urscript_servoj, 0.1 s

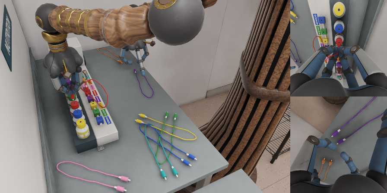R joints 46 19 -87 85 19 -86 4, 544 -71 912, 0 0 -100, 82 57 0, 26, tips 0 -23 163, 146 0 158, 0 23 163, -146 0 158. L joints 66 53 -96 85 56 -79 -73, 660 396 1046, 3 -7 -100, 11 99 -7, 0, tips 0 13 179, 11 -1 180, 1 -7 179, -7 0 182. Torso joints 708. Base. Camera 219 988 1562, 19 -75 -63, -97 -24 1
servoj([0.8042, 0.3329, -1.5103, 1.4773, 0.3312, -1.4980, 0.0770]) # right
rq_move(221) # right
set_thumb([0.000, -0.023, 0.163]) # right
set_index([0.146, 0.000, 0.158]) # right
set_middle([0.000, 0.023, 0.163]) # right
set_ring([-0.146, 0.000, 0.158]) # right
servoj([1.1502, 0.9239, -1.6780, 1.4826, 0.9801, -1.3734, -1.2705]) # left
rq_move(255) # left
set_thumb([0.000, 0.013, 0.179]) # left
set_index([0.011, -0.001, 0.180]) # left
set_middle([0.001, -0.007, 0.179]) # left
set_ring([-0.007, 0.000, 0.182]) # left
set_torso([0.708])
set_base([0.000, 0.000, 0.0000])

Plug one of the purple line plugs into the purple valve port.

servoj([0.7738, 0.3377, -1.4924, 1.3979, 0.3376, -1.4313, 0.0541]) # right
set_ring([-0.145, 0.000, 0.158]) # right
servoj([1.1458, 0.9104, -1.6839, 1.4591, 0.9698, -1.3548, -1.2811]) # left
set_thumb([0.000, -0.007, 0.166]) # left
set_index([-0.019, 0.000, 0.158]) # left
set_middle([0.000, 0.023, 0.156]) # left
set_ring([0.028, 0.000, 0.158]) # left
set_base([0.000, 0.000, -0.0001])
